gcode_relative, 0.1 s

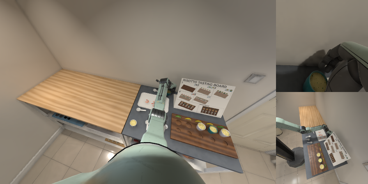R 866 -122 56, 9 -8 -99, 77 -63 12, 70, tips 19 12 148, 31 100 150, 8 101 150, -13 49 79. Base. Camera 107 21 787, 66 18 -73, 26 -96 0

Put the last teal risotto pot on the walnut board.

G91 G1 X-0.3 Y-0.4 Z-4.3 A0.0 B0.0 C0.0 S69.9
